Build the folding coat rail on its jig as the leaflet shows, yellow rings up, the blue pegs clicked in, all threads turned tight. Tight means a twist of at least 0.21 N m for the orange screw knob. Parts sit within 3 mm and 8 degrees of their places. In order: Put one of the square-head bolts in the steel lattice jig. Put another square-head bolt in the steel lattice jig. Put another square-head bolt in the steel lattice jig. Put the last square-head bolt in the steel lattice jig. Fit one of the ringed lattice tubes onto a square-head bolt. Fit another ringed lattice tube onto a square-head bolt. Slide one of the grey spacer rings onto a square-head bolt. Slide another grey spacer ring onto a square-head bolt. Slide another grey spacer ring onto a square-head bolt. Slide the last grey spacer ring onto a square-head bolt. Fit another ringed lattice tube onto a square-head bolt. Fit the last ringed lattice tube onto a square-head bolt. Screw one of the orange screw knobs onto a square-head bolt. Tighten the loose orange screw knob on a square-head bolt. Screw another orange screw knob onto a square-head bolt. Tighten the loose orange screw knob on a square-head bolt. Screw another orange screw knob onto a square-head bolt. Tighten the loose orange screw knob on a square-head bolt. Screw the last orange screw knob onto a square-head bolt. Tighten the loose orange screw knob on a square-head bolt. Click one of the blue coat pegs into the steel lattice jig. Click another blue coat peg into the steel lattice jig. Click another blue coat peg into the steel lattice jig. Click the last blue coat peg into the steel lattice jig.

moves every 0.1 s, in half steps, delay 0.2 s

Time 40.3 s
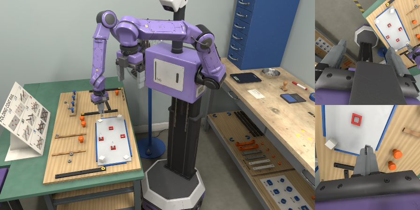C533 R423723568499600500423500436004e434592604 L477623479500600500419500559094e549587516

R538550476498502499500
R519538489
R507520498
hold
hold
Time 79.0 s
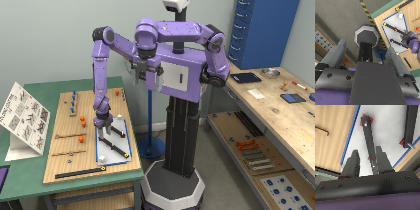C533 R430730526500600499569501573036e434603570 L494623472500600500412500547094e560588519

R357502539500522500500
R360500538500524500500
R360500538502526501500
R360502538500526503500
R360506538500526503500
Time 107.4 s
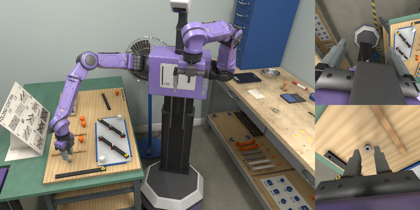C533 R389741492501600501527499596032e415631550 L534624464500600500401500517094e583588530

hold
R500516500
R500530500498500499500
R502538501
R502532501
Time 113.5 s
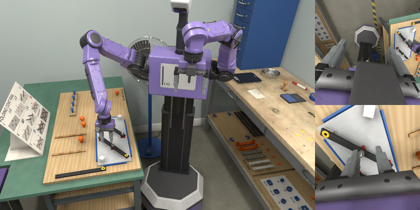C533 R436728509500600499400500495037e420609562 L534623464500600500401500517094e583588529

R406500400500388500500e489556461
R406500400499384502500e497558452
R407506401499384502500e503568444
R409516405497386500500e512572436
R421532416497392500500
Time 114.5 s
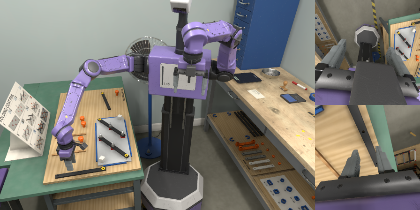C533 R400736471501600501508500400037e420638542 L534624463500600500401500517094e583588530

R501502498499494502500
hold
hold
R500510500
R500522500
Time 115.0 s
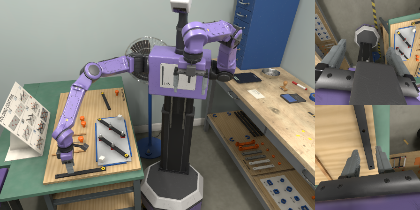C533 R399738470500600500523500403037e420642540 L534623464500600500401500517094e583588529

R500538500
R498544499
R499540502
R497528500
R500514500
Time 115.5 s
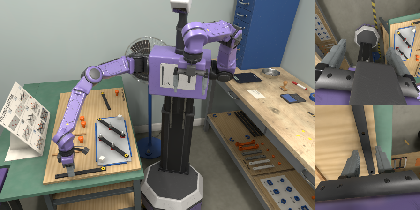C533 R399744470500600500523500403037e421646539 L534623464500600500401500517094e583588529

R500506500500500500462
hold
hold
hold
R500496500
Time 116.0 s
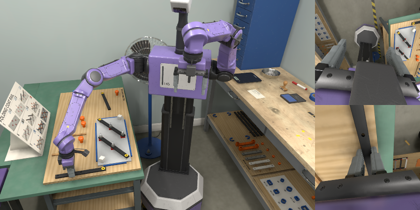C533 R399748470500600500523500403019e422649538 L534624464500600500401500517094e583588529

R500484500
R500468500
R502442501
R506420505501504498500
R529404522501524498500
R556406545501550498500e479402554
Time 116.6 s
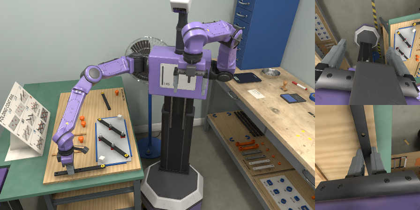C533 R399741470500600500523500403019e421645539 L534624464500600500401500517094e583588529

R589432571500574500500e480398568
R611460588501592498500e487412566
R624484598501604498500e493428558
R627494600501614498500e502436547
R629500601501620498500e512442534
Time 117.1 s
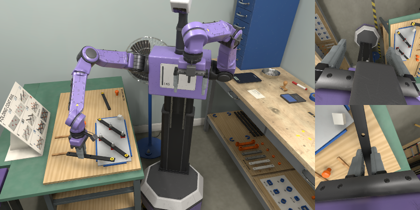C533 R415726483500600499476499403019e416625552 L534623464500600500401500517094e583588529

R629502601501624498500e520444523
R628500599501622498500e529446512
R622500597500620497500e534450501
R607506584500612497500
R588514570500606497500
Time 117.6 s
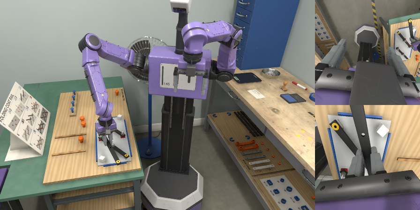C533 R443725505499600499408499462019e419612559 L534624464500600500401500517094e583588529

R560524546501592498500
R535530527501576498500
R516524512501548498500
hold
hold
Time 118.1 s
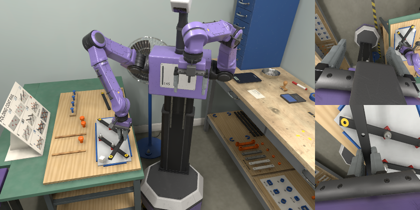C533 R459730518500600500406500533019e426606555 L534624464500600500401500517094e583588529

hold
R492500507
R482502514
R468506526e492494524
R458508536500502500500e488492531
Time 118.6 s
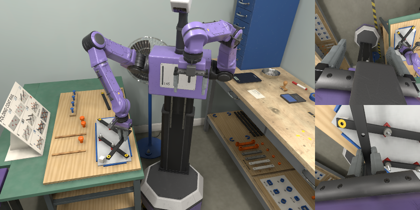C533 R458731518500600500407500538019e426607554 L534624464500600500401500517094e583588530

R454508540
R459506537
R471504525
R483504515
R492506507
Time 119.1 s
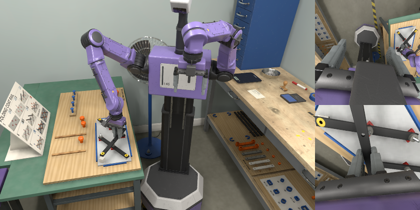C533 R449732526501600500408501538019e423606561 L534623464500600500401500517094e583588529

R499508502
R500510500
R500512500
R500512500
R500512500
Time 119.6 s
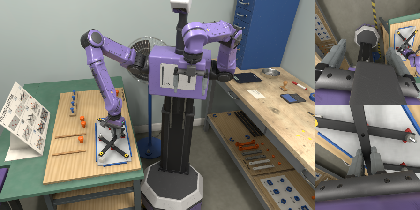C533 R448734527500600500408500539019e422607561 L534624464500600500401500517094e583588529

R500512500
hold
hold
hold
hold
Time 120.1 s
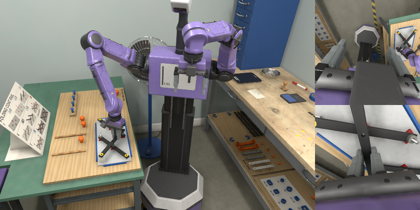C533 R448736527500600500408500538019e422608560 L534624464500600500401500517094e583588529

hold
hold
R499512502
R499522502
R500528500
R500526500
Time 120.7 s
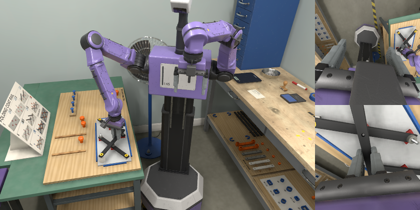C533 R448736527500600499408500538019e422608559 L534623464500600500401500517094e583588529

R500524500
R500522500
R500522500
hold
hold
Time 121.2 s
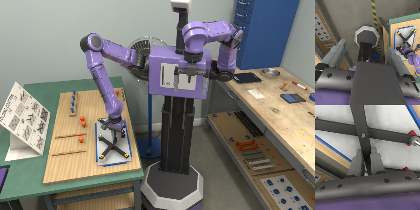C533 R448739527499600499408500538019e421610557 L535623464500600500401500517094e583588529

R499510502
R499504502501500498519
R499502502
hold
hold
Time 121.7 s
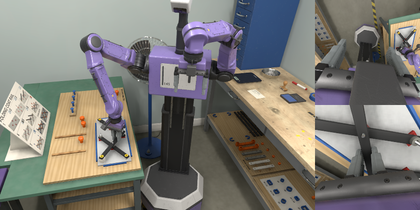C533 R448739527500600499408500538036e421610557 L534624464500600500401500517094e583588529

R502494501
R502486501
R500474500
R498458499
R500448500e509464537
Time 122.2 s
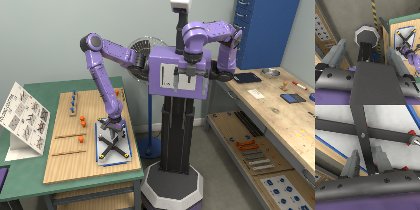C533 R448738527500600500408500538038e421610557 L534623464500600500401500517094e583588529

R502460501
hold
hold
hold
hold
